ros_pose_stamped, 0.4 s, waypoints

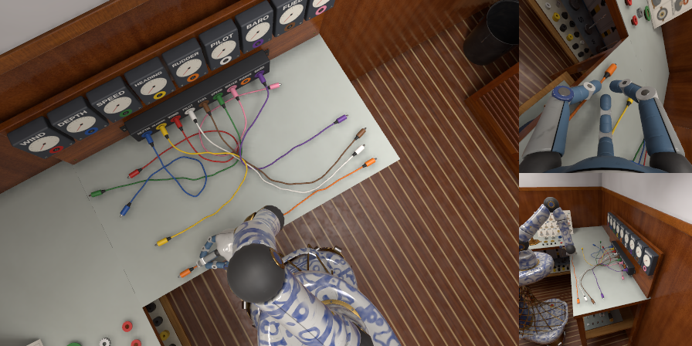R 380 208 890, -1 82 -57, 86 30 42, 16, tips 0 -16 147, 14 8 147, -14 8 146. Base. Camera 342 50 2018, 16 -9 -98, -50 -87 0
pose: {position: {x: 0.3797, y: 0.2083, z: 0.8896}, orientation: {x: -0.434, y: -0.773, z: -0.400, w: 0.231}}
gripper: {position: 0.0157}
thumb: {thumb_x: 0.0000, thumb_y: -0.0159, thumb_z: 0.1468}
index: {index_x: 0.0135, index_y: 0.0081, index_z: 0.1466}
middle: {middle_x: -0.0135, middle_y: 0.0082, middle_z: 0.1463}
base: {forward: 0.0000, left: 0.0000, turn_left: 0.000}

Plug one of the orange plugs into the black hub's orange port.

pose: {position: {x: 0.3798, y: 0.2393, z: 0.8687}, orientation: {x: -0.435, y: -0.773, z: -0.400, w: 0.231}}
gripper: {position: 0.0161}
thumb: {thumb_x: 0.0000, thumb_y: -0.0161, thumb_z: 0.1459}
index: {index_x: 0.0135, index_y: 0.0082, index_z: 0.1467}
middle: {middle_x: -0.0134, middle_y: 0.0082, middle_z: 0.1464}
base: {forward: 0.0001, left: 0.0000, turn_left: 0.000}
